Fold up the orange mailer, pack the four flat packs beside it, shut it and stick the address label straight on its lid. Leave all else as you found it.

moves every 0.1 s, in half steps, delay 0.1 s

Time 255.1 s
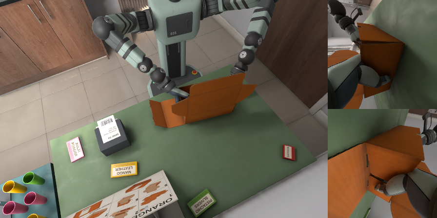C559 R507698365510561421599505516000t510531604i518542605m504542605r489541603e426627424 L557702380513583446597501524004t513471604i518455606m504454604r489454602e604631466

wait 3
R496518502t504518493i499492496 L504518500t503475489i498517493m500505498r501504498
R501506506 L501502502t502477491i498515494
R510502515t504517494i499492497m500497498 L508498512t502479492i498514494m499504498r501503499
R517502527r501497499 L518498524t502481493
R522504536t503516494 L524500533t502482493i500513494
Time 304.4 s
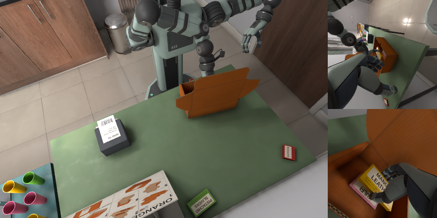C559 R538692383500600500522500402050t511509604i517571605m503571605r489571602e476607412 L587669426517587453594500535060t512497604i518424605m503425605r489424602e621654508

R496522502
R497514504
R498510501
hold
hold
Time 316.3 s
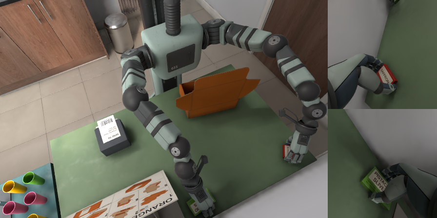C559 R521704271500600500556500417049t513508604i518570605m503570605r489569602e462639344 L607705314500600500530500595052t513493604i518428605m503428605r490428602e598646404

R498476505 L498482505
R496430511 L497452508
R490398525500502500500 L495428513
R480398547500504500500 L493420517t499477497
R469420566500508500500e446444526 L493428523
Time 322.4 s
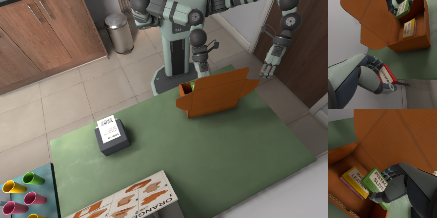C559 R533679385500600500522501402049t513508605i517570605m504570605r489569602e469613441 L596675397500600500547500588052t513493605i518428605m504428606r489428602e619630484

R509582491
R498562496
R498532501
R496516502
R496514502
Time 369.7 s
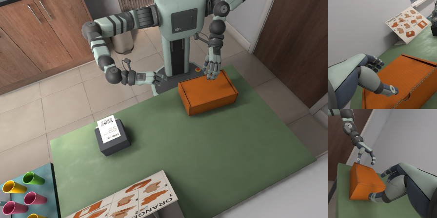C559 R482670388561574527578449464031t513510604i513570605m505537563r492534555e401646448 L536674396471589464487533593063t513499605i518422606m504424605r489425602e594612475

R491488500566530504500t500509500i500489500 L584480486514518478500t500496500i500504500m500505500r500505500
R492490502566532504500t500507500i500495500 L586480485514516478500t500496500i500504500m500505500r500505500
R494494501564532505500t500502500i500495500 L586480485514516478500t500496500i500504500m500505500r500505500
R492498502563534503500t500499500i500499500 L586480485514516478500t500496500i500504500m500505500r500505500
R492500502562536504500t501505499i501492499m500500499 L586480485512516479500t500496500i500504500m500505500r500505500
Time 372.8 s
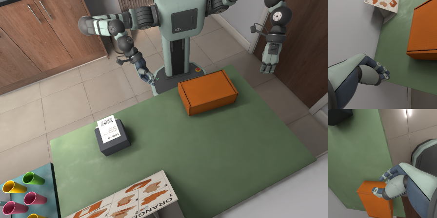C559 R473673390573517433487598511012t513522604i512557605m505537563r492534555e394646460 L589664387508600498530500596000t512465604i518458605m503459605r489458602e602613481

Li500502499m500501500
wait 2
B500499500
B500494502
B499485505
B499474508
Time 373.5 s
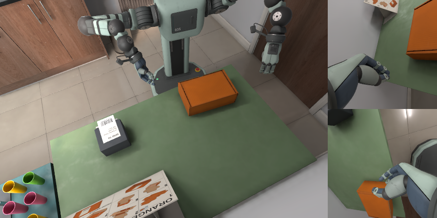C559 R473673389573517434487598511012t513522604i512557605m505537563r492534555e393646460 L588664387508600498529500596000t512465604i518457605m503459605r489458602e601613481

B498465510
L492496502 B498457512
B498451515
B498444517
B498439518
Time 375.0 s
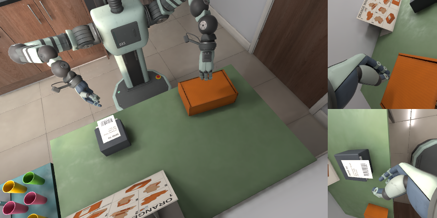C559 R412674363584517448485599509012t513522604i512557605m505537563r492534555e323646419 L526664382508600499511500599000t512465604i518458605m503459605r489458602e524613478

B499479507
B499488503
Lt501497499i499503499
hold
hold
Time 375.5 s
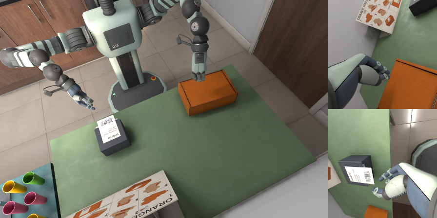C559 R407673361584517449485599508012t513522604i512557605m505537563r492534555e315646413 L521664382508600499510500600000t512465604i518458605m503459605r489458602e515613476

hold
hold
R508524489497500495500
R517548476492498488500
R521556470491498486500
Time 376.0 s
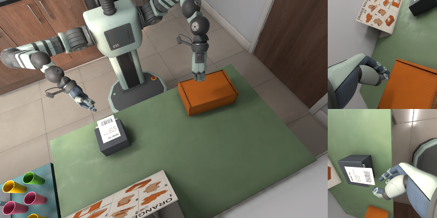C559 R409677359585514449488599507012t513522604i512557605m505537563r492534555e315647413 L521664382508600499510500600000t512465604i518458605m503459605r489458602e515613476

R525552468491500486500
R535540468491500486500
R542528471492500488500
R530514484497500493500
hold
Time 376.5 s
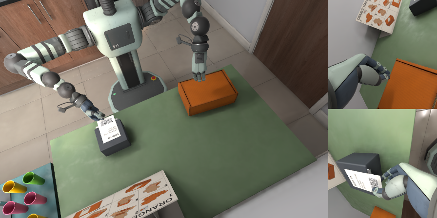C559 R418688350586501450499600500012t513522604i512557605m505537563r492534555e318651409 L521664381508600499510500600000t512465604i518458605m503459605r489458602e515613476

L500498504
Rt500501500i500499500
Rt500505500i501496500
Ri500496500
Ri500496500
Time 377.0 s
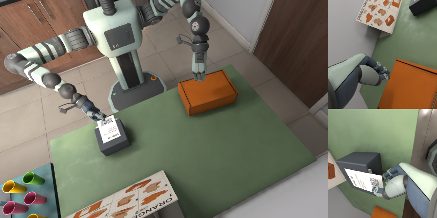C559 R418688350586500450500600500009t513524604i513555605m505537563r492534555e318651408 L521664382508600499510500600000t512465604i518458605m503459605r489458602e515613476

Rt500504500i500496500
Ri501496500
Rt500503500i501496500
Rt500504500i501496500 Li500502499
Ri500496500
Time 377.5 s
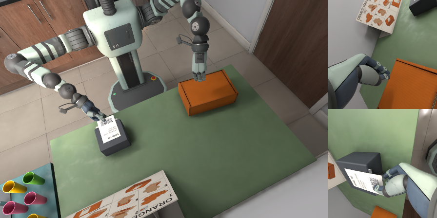C559 R418688350587500450500600500001t513529604i514549605m505537563r492534555e319651408 L521664382508600499510500600000t512465604i518458605m503459605r489458602e515613476

Rt500504500i500496500
Rt499504500i500496500
Rt499499500i500496500
Rt500502499i500498499m500500499
Ri500499499m500500498r500500498
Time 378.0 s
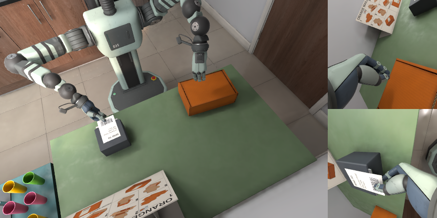C559 R418688350587500450500600500000t513532605i514544606m505537563r492534555e319651408 L521664382508600499510500600000t512465604i518457605m503459605r489458602e515613476

Rt500505499i500497499m500500497
Ri500498499r500500498
Rm500500498
R501496502r500500499
R500490504
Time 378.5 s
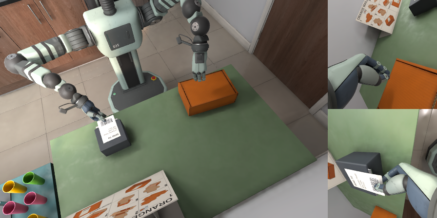C559 R418688350587500450500600500000t513532605i514542605m505537560r492534553e319651408 L521664382508600499510500600000t512465604i518457605m503459605r489458602e515613476

R500484504
R501482506 Li500503499
R500474509
R502450514
R510430517
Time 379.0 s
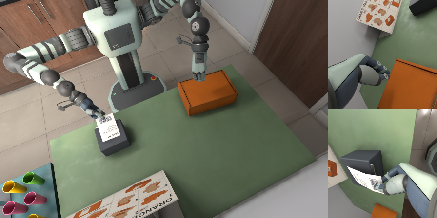C559 R418683351586500450500600500000t513532605i514541605m505537559r492534553e318650408 L521664382508600499510500600000t512465604i519458605m503459605r489458602e515613476

R537442527503500501500
R563464534505500502500
R578480538506500504500 Li499503499
R583488538506500504500
R581492539508500503500e574458469
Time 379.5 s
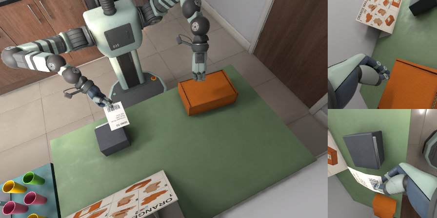C559 R432672359586504450498600504000t513532605i514541605m505537559r492534553e327639405 L521664382508600499510500600000t512465604i518458605m503459605r489458602e515613476

R579492540508500503500e577462472
R579492540506500504500
R580492537506500504500
R580492537506500504500
R581492539507500501500
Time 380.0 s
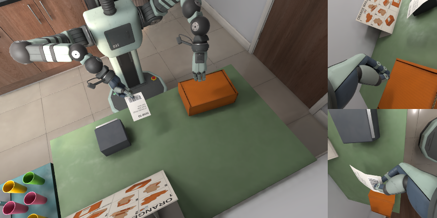C559 R454671369586510450495599511000t513532605i514541605m505537559r492534553e348627398 L521664382508600499510500600000t512465604i518458605m503459605r489458602e515612476

R579492540507500501500
R578492538506500504500
R578492538506500504500
R572494534505500502500
R544494523503500501500
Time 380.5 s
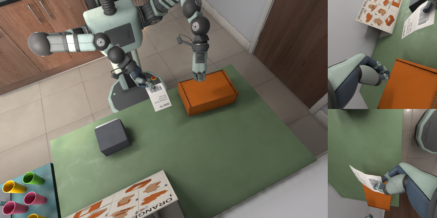C559 R476669379585516451492598518000t513532605i514541605m505537559r492534553e372620399 L521664382508600499510500600000t512465604i518458605m503459605r489458602e515612476

hold
R496498502
hold
hold
hold
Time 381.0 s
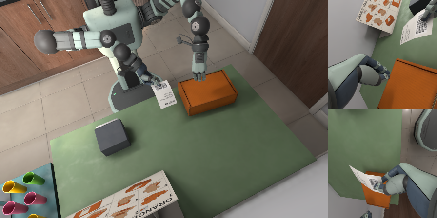C559 R480669381585517451492598519000t513532605i514541605m505537559r492534553e378619400 L521664382508600499510500600000t512465604i518458605m503459605r489458602e515612476

hold
R496498500
hold
hold
R498500501
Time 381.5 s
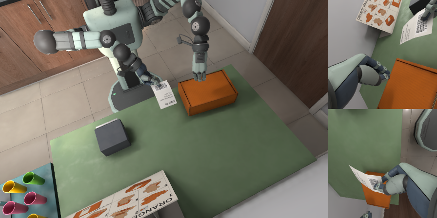C559 R479669381585517451492598519000t513532605i514541605m505537559r492534553e378619400 L521664382508600499510500600000t512465604i518458605m503459605r489458602e515612476

hold
B500503499
B500511497
Lt500498499i500502499 B500522494
R504498505 B501533491
B501543489
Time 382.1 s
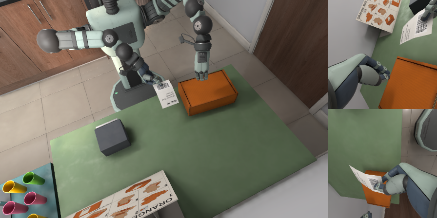C559 R483669382585516450492598519000t513532605i514542605m505537559r492534553e381619402 L525664383509600499511500599000t512465604i518458605m503459605r489458602e519612477

B501551487
B502557485
B502561483
Li499503500 B502563483
B502562483
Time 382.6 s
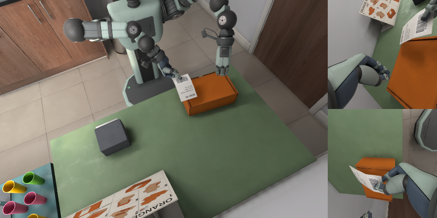C559 R505669390582517445493598519000t512532605i514542605m505537559r492534553e402619415 L547664388508600499517500599000t512465604i518458605m503459605r489458602e544612482

Lt501497499 B501558484
B501554486
B501546488
B501538490
B501527492
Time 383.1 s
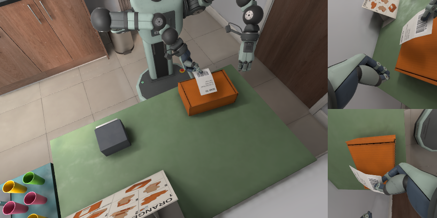C559 R527669396579517440494598519000t512532605i514542605m505537559r492534553e426619427 L569664392508600498522500598000t512465604i518458605m503459605r489458602e572612486

B500516495
hold
hold
hold
hold
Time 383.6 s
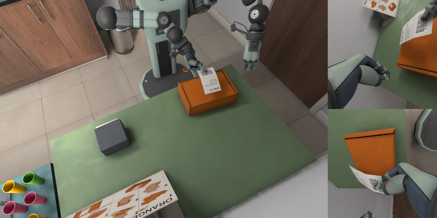C559 R530669397578517440494598520000t512532605i514542605m505537559r492534553e432619430 L572664392508600498523500597000t512465604i518458605m503459605r489458602e579612487

hold
hold
hold
hold
R497512499502500495500 L464502486
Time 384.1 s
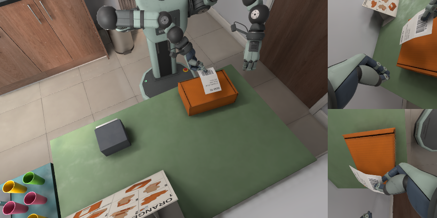C559 R531669397578517440494598520000t512532605i514542605m505537559r492534553e432619430 L572664392508600498523500597000t512465604i518458605m503459605r489458602e579612487

R497526495503502492500 L431506471
R494532492502502490500 L414508464
R494528492502502490500 L415508465
R496516497501500493500 L417506466
R499504503501500497500 L418506468
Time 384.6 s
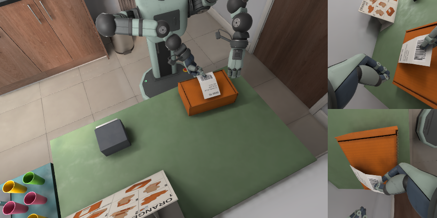C559 R530676395578513439501598522000t512532605i514542605m505537559r492534553e430623426 L554666384508600498523500597000t512465604i518458605m503459605r489458602e571612479

L418506468
L425508469
Rt501505499i500499500 L451506481
hold
R501498502
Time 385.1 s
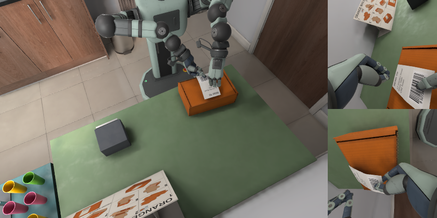C559 R530676395578512439502597522000t513533605i514543605m505537559r492534553e430624426 L536668376508600498523500597000t512465604i518458605m503459605r489458602e558613469

hold
L501498502499500498500
hold
R499502503 L499508503
R502508504499500503500 L501526502
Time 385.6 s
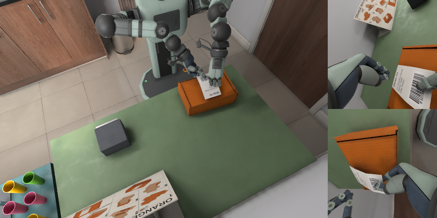C559 R530676395578512439502598522000t513534605i514544606m505537559r492534553e430624426 L537668377509600498523500597000t512465604i518458605m503459605r489458602e557613469

R504512503 L501540502
R505514502497500504500 L501546502
R504510503 L501546502e517524485
R500504504499500503500 L499548503
R499500503 L499542503
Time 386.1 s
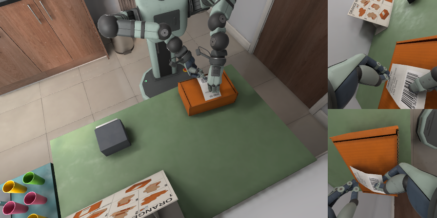C559 R531679396578513439500598521000t513534605i514544606m505537559r492534553e432625426 L537680377509600498523500597000t512465604i518458605m503459605r489458602e561616467

L499528503
L499518503
L499516503
L501518502
L501526502
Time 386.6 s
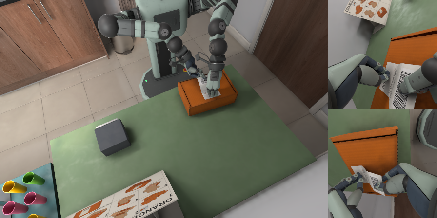C559 R531679396578514439499598521000t513534605i514544606m505537559r492534553e432625426 L537685377509600497523501597000t512466604i518459605m503459605r489458602e562619466

L502530504t502490497i500505498m500502499
Lt503482493i499509496m500504498
Lt503480492i499510496m501505498
hold
hold
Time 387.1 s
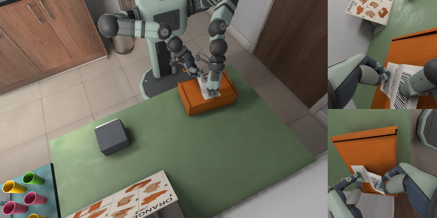C559 R531679396578514439499598521000t513534605i514544606m505537559r492534553e433625425 L537686376508600496523502597000t511462603i519461604m504460605r489458602e563620465

R499498503t500501500i500498500 Lt503485494i497506497m500504498
R497498504t500501500i500501500 Lt503486494
R496498511t500499500 L498528505504500500500
R494498520i500501500 Lt503488495m500504498
R494496525t500499500i500501500
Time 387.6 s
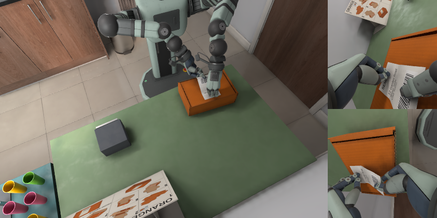C559 R530679397578514439499598521000t513533605i514546606m505537559r492534553e432624426 L537686376508600496523502597000t510461603i517463604m504460604r489458602e563620465

R493494532t500498500 Lt504485493i499507497m500504498
R493494537t500495500i499502499
R492494535t500492500i498506497m500500502r500500501
R495496522502498499500i498507496r500500502 Lt504489496i499504498m501503499
Rt500496500i498506495m500500502
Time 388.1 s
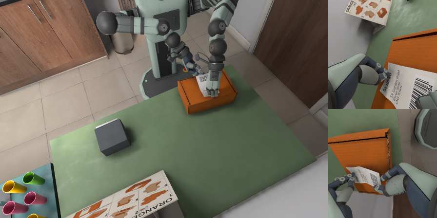C559 R529679402577513438499598520006t513528605i513556608m505537560r492534553e431623427 L536686377508600497523501597000t510461602i518464603m503460604r489458602e563620465

Rm500500502r500500502
Ri498498498
Ri499495499 Lt504488495
R497500512i499493499
R494500525i500492500
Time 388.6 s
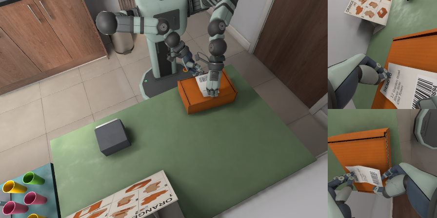C559 R529678403578513438499598520011t513525605i512561604m505536562r492534555e431623427 L536686377508600497523502597000t510461603i517463604m503460604r489458602e563620465

R493500532i500492500
R496500529i500490499
Ri500495500 Li499506497
Ri500499501 Lt504487494m501504498
Lt504485494i499507497m501505498
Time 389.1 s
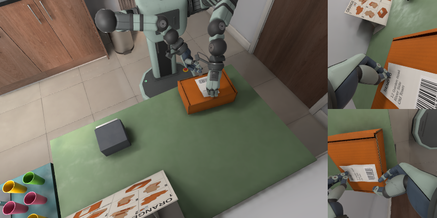C559 R527678408578514439499598521007t513525605i513552605m505536562r492534555e431621428 L536686377508600496523502597000t510460603i517463604m503459604r489458602e563620465

Lt505485493
Lt505485493
R504502498
hold
R504502498
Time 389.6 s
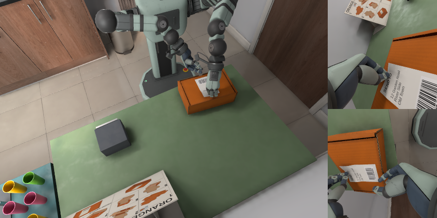C559 R528679407578514439499598521007t513525605i513553605m505537562r492534555e431621428 L536686376508600496523502597000t509461603i515463604m504459604r489458602e562620465

hold
hold
R495500498500498500500t500501500
R468492498500490500500t500497500i500503500
R439484498500482500500t500494500i500507500 L506524504
R425474496500482500500t500493500i500507500 L506504504
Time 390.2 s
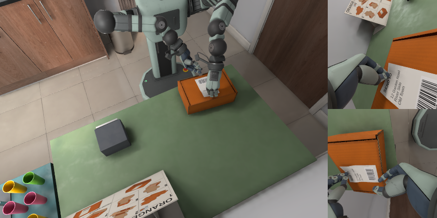C559 R525678407580514441498598521007t513525605i513553605m505537562r492534555e427622428 L536686376508600496523502597000t509461603i515463604m504459604r489458602e562620465

R429470494500484500500 L503484512
R433464494500488500500 L493480545
R434458496500494500500 L480488578m500507496
R435456498500496500500 L483512561
R439460494500496500500e443520525 L493536523
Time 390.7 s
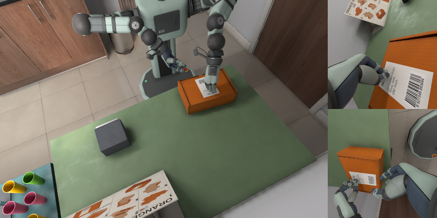C559 R506669405587514452496598521017t513519605i513560606m505537563r492534555e401625434 L535684385509600498523500597000t509461602i515463604m504457606r489458602e565615471

R464478490 L498534501
R488494494 L500518500
L501500502
L499482507
L490478536
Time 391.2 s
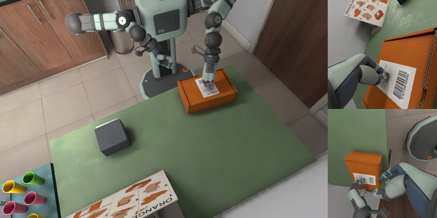C559 R497664404587514454495598520017t513519605i513560606m505537563r492534555e393628438 L534686388509600497523501597000t509461602i515463604m503458605r489458602e566615472

L481486567e518482533
L487514553
L496538520
L500534500
R502502499 L501516502
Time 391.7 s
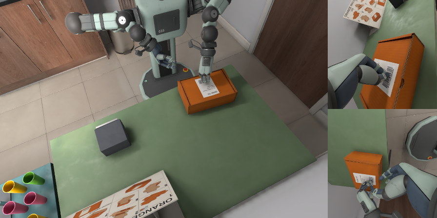C559 R497664405587514453496598520017t513519605i513560606m505537563r492534555e393628438 L531686397509600497523501597000t509461602i515463604m503458605r489458602e569613476

L501498502
L503480496
L512476461
L523484427
L527494412
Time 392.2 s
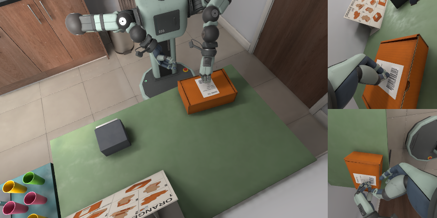C559 R497664404587514453496598521017t513519605i513560606m505537563r492534555e393628438 L532683393509600498523500597000t508460602i515463604m503457606r489458602e567612475

L527500416
L517520448
L506538484t506489496i501505498m501506497
L504528503t504497499i503500500m500503499
L503516507t504502500i503497501m500500501
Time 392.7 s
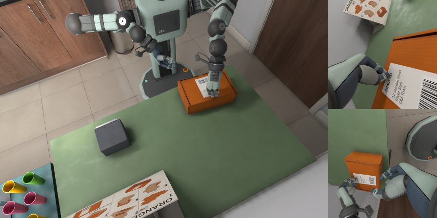C559 R497664404587514453496598521017t513519605i513560606m505537563r492534555e393628438 L537686376509600497523501597000t509461602i516463604m503458605r489458602e562619465

L506484508t502510502i503488504m499492503r500492501
L511448515504502498500t501526503i504474505m498477503r499480502
L527428534500510500500t501535502i503462503m498467502r499472500e524474537
L544438554498518501500t501529500i502470500m501476499r501473499
L559456567500520500500i499481497m502485497
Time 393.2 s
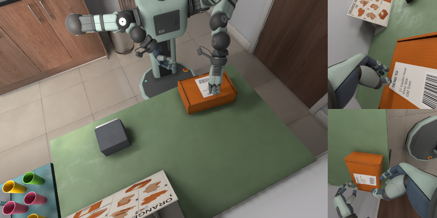C559 R497664404587514453496598521017t513519605i513560606m505537563r492534555e393628438 L539677379509600498526500597028t511481605i521443609m501438608r488441604e564615470

L564468569500522500500t501507499i498490497
L562472570500524500500
L561470568500524500500i499498499
L561470568502522499500i499500499
L562472570502522499500t501499500m500501499
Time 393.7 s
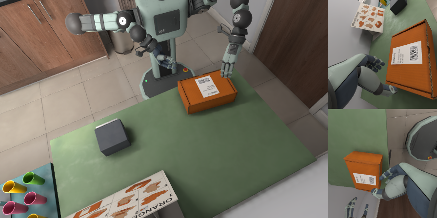C559 R497664404587514453496598521017t513519605i513560606m505537563r492534555e393628438 L556668397508600495546501589062t512498604i519423606m503423606r490424602e580612489

L560472569502522499500m500501500
L558474565502522499500i499500500
L535484541500514500500
hold
L498498501
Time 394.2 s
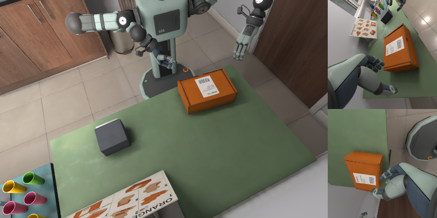C559 R498664404587514453495598520017t513519605i513560606m505537563r492534555e393628438 L570661413507600494562501579060t513497604i518424605m503424605r490424602e588613504

Le503504492
hold
hold
hold
hold
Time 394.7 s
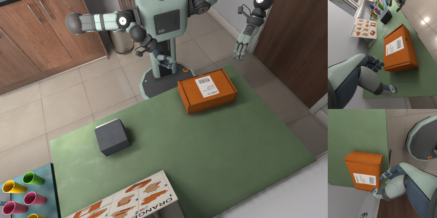C559 R498664404587514453495598521017t513519605i513560606m505537563r492534555e393628438 L570661413507600494562500579060t513497604i517424605m503424605r490424602e589614504

R497498504
R497496504 L496498502
R497496504
hold
hold
L485502487500494500500t500497500i500501500m500501500r500501500
